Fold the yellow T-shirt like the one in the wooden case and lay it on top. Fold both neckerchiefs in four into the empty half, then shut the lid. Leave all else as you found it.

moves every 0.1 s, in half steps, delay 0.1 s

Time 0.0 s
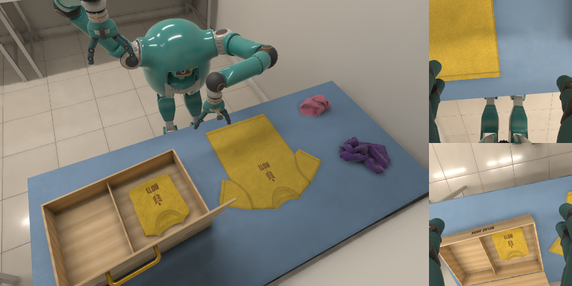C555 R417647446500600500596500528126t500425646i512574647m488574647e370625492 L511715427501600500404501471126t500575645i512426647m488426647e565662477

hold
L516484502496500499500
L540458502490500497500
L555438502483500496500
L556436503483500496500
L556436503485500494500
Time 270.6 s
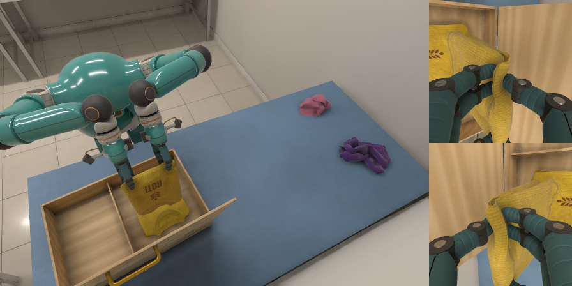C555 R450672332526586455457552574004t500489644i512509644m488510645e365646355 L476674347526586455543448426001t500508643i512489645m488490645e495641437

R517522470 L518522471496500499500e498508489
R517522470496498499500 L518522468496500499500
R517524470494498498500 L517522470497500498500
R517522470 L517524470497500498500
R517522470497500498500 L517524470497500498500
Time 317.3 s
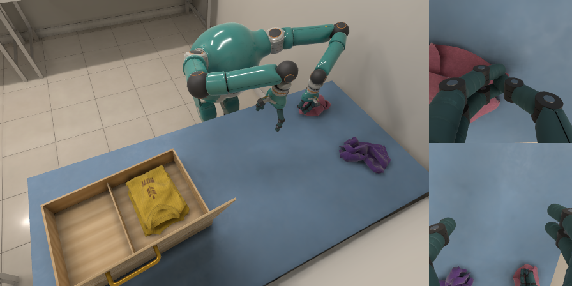C555 R568691420499600502453498588105t500439646i512561647m488561647e497654421 L639752488506600501403506475000t500501643i512498646m488499646e670672550

Lt500506501i500498500m500496501
hold
Lt500505501m500496501
Lt500503501i500498500m500497501
L502500501500502500500t500504501m500496501
L504496501500504500500t500508502i500494502m500492502
L509494501499506502500t500514502i500488502m500486502
L510494500499508502500t500516503i500486502m500484503
L509494501500508500500t500513502i500489501
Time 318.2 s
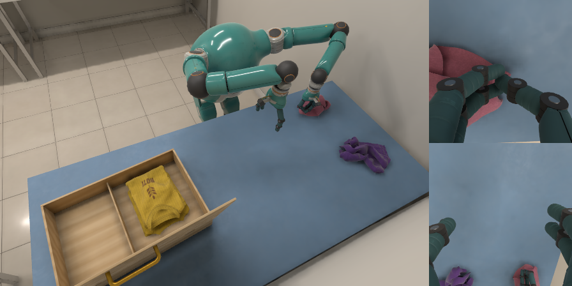C555 R568691420499600502453498588105t500439646i512561647m488561647e497654421 L641751488505600501402505479001t500510643i512491647m488491647e670671552

L509494501500508500500i500494500m500494500
L509494501502508501500t500505501i500495500m500495500
L509494501502508501500
L510492500499508502500t500504501i500495500m500496500
L510492500499508502500t500502500i500497500
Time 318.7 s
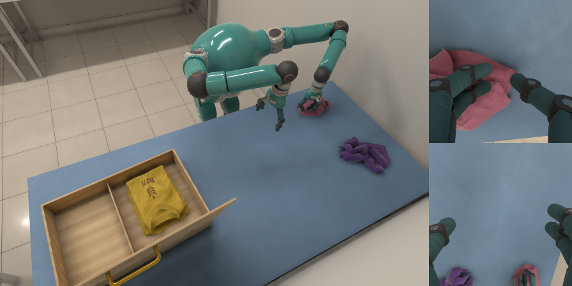C555 R568691420499600502453498588105t500439646i512561647m488561647e497654421 L643749488504600501401505486022t500521645i512481647m488481648e670671554

L509494501500508500500t500504500i500496500m500496500
L509494501500508500500
L509494501500508500500t500504500i500496499m500495499
L509494501500508500500m500497499
L509494501499508502500t500504500i500495499m500496499
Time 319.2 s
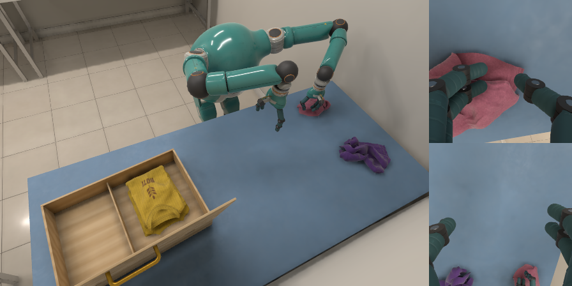C555 R568691420499600502453498588105t500439646i512561647m488561647e497654421 L645747489504600500400504494032t500526645i512476647m488476647e670670556

L509494501500508503500i500496500m500497500
L509494501502508501500t500505500i500495500m500495500
L509494501500508500500
L507496500500508500500
L504498501
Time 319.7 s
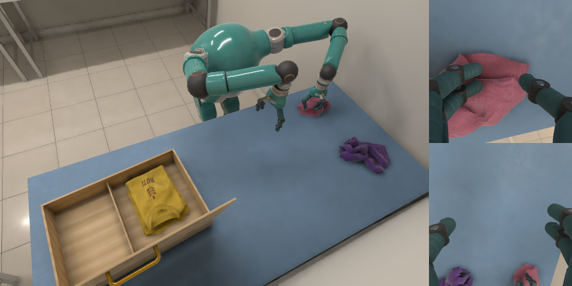C555 R568691420499600502453498588105t500439646i512561647m488561647e497654421 L648746489503600500400503501044t500531645i512470646m488470647e670670558

hold
hold
hold
L497510498500502500500t500498500i500501500m500502500
L495522497500504500500t500494499i500504500m500504499
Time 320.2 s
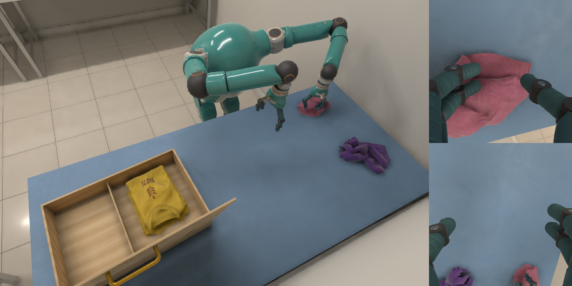C555 R568691420499600502453498588105t500439646i512561647m488561647e497654421 L648746489503600500400503503044t500531645i512470646m488470647e670670557

L492526497499504502500t500497500i500502500m500502500
L492526497499506502500t500494498i500505499m500505499
L492526497500506500500t500501500i500500501m500500501
L493524495500504500500i500500501
L497518500500502500500t500503501
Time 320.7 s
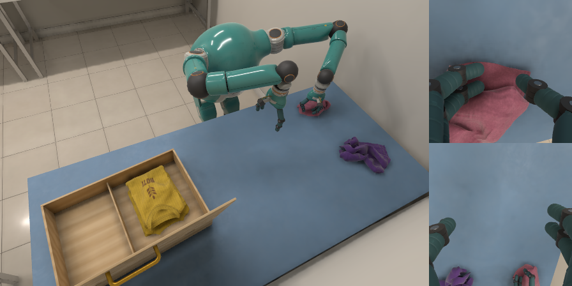C555 R568691420499600502453498588105t500439646i512561647m488561647e497654421 L646753488502600500400502508038t500528645i512473647m488473647e670673554

L501512506
L500508507
L500508507
L501510506
L500510503
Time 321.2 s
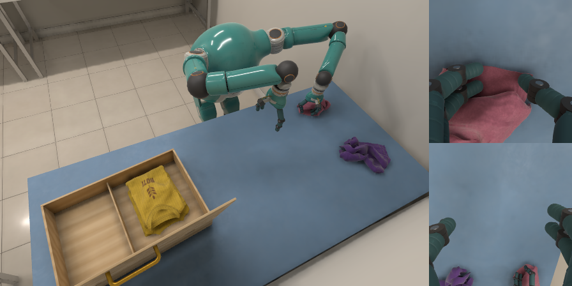C555 R568691420499600502453498588105t500439646i512561647m488561647e497654421 L646756489502600500400502508039t500529645i512473647m488472647e671673555

L500510500
L500510500
L500506500
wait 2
Lt500498500i500503499m500503499
Lt500491498i500508498m500508498
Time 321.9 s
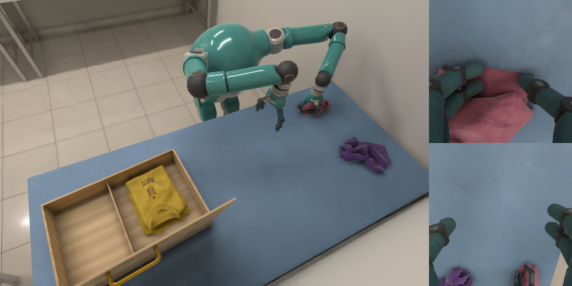C555 R567691420499600502453498588105t500439646i512561647m488561647e497654421 L646757489502600500400502508039t500529645i512473647m488473647e671674555

L500506500t500484496i500513497m500513497
Lt500484496i500513497m500513497
Lt500492498i500508498m500508499
Lt500499500i500503500
Lt500502502m500501501
